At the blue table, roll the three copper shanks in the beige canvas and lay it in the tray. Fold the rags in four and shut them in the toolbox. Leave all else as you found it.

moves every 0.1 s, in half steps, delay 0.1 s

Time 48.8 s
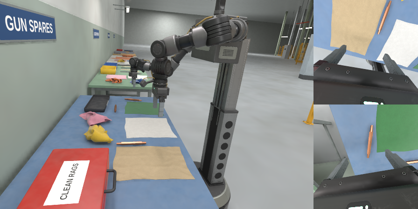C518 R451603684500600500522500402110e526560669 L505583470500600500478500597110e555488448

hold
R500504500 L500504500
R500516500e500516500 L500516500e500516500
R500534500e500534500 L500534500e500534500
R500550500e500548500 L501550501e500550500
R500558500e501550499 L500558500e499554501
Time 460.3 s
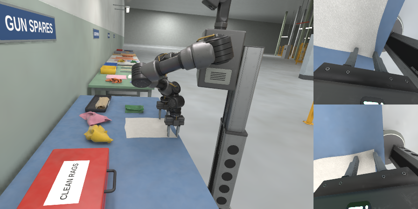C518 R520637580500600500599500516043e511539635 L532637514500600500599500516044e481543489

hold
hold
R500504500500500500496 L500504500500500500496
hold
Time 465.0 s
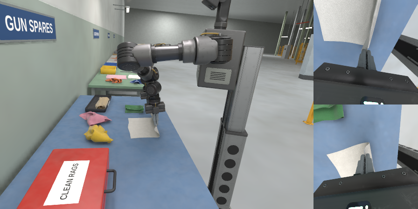C518 R490618576516599502597484516002e499521623 L502618509516599502597484516003e469519460

R445526491503500491500 L443526490501500490500
R447530491503500491500 L446530490503500491500
R450534491501500493500 L450532491501500493500
R455538493501500496500 L453538491501500493500
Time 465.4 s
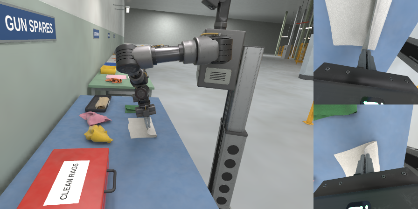C518 R480624574522597503596477516002e496524612 L492624508522598504596478516003e469522455

R459542494501500496500 L457542492
R467538496501500496500 L467538494501500496500
R476528496 L479528496
R487514499 L490516496
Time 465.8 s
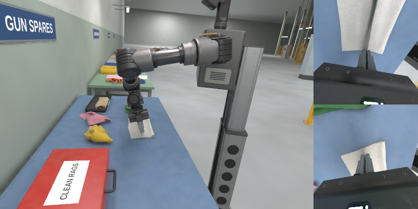C518 R473631573525597504595474516002e495529601 L485631506525597504595474516003e470526455

R497506500
hold
hold
hold
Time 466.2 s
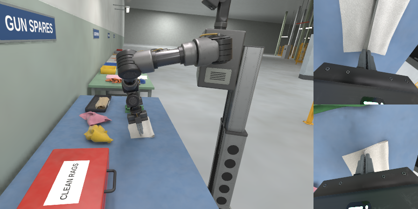C518 R473632573525597504595475516002e495530600 L485632506525597504595475516003e470527455

R494502500 L496504499
R490506499501500499500 L493506499499500499500
R483510498 L489510500
R480512498 L486512497
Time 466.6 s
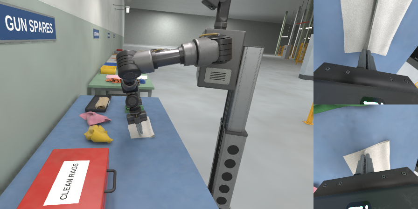C518 R471633572526597504595474516002e495531597 L483633506525597504595474516003e470527456

R482510496 L487512499
R489508497 L490508499
R493504499 Le499496507
hold
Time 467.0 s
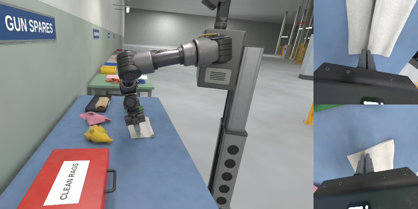C518 R468634572525597504595474516002e495532593 L481634506525597504595474516003e470528457

hold
hold
R500500500500500500512 L500500500500498500512
hold
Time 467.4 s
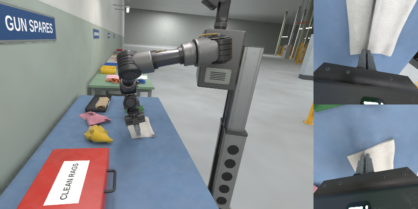C518 R468634572525597504595474516008e495532592 L481634506525597504595474516003e470527457

hold
hold
hold
hold
R491500497 L491502497499502501500
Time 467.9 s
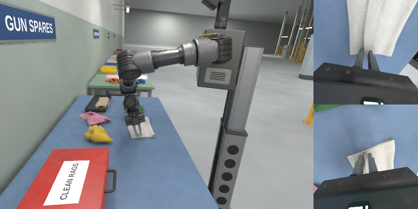C518 R468634572525597504595474516014e495532592 L481635506525597504595474517015e470527457

R482502496499500504500 L479502496499502504500
R467504494497500509500 L464504494500502508500
R457506492499502513500 L456504494499500513500
R449506490499500516500 L449504493499500516500
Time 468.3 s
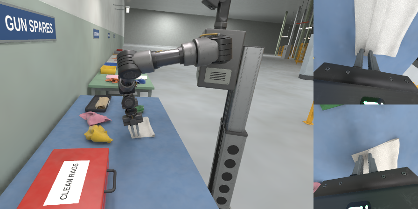C518 R461635571520598503597480515014e495533589 L474635505519598503597480516015e470527457

R447504491498500517505 L447502491498500517505
R460500495498500517500 L460500492498500517500
R476494496497500514509 L477494498497500514513
R490482499497500514500 L492482500497500511500
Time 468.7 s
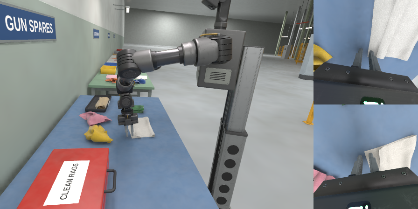C518 R454635569510599502598490516027e495533589 L467635504509600502598490516028e470526457

R496468502497500511509 L497468500497500511509
R499454499497500511500e493454557 L500454500497500511500e491460495
R499446499499500510504 L500446500499500510504e491454497
R500448500499500507500 L499452499499500507500
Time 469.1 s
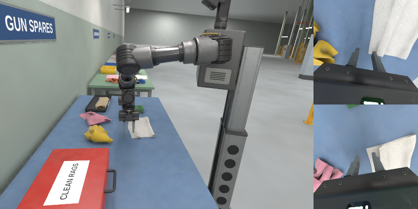C518 R454626569502600501599498516040e494525599 L467626504502600500599498516041e469519456

R500460500499500504500 L500462497499500504500
R500478500 L500478500
hold
L500500500500500500500
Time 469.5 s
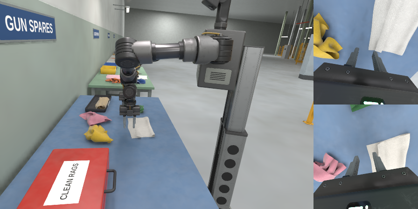C518 R454622569501600500599499516040e493521603 L467622504501600500599499516041e468515456

hold
hold
R502496513500492500500 L505488477500500503500
R503494525499482501500 L509476453499500507497
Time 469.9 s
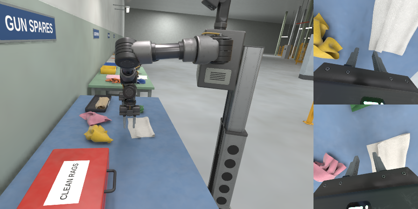C518 R454622571501600500598499519040e493521603 L467621501499600500599501516041e468515455

R507490542499472501500 L514460422497500511500
R510490551500466500503 L516454405497500511500
R508490558500462500500 L517448392499500513500
R508490558500460500500 L517452389497500514500
